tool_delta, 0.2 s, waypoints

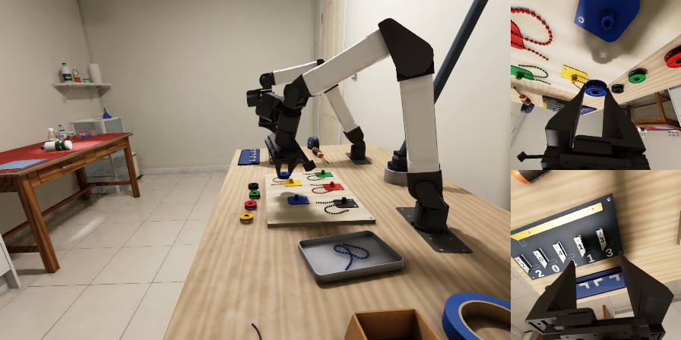R 110 211 1154, 6 100 -6, -12 -5 -99, 75. L 75 253 747, -13 87 48, -96 0 -27, 35. Camera 1127, -2 30 95, 100 5 0

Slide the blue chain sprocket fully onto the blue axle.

R500500500 L537491478497500494490
